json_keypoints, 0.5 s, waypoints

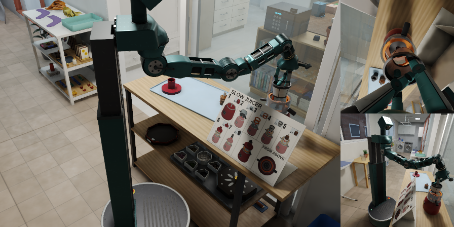R 720 63 286, 0 0 -100, -91 -42 0, 48, tips 0 35 135, 29 17 164, -24 14 163. Base. Camera -2 -1242 1060, 10 82 -56, 99 -12 0
{"arm": {"points": [720.6, 63.0, 406.4, 751.1, 77.3, 286.3, 689.3, 48.8, 286.5], "thumb": [0.0, 34.9, 135.3], "index": [29.3, 16.9, 164.0], "middle": [-24.5, 14.1, 162.7]}, "base": [0.0, 0.0, 0.000]}

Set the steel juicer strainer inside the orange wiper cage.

{"arm": {"points": [724.7, 69.9, 397.0, 766.8, 89.8, 276.9, 682.0, 50.0, 277.1], "thumb": [0.0, 35.2, 135.6], "index": [46.6, 26.5, 163.6], "middle": [-40.7, 23.6, 163.5]}}
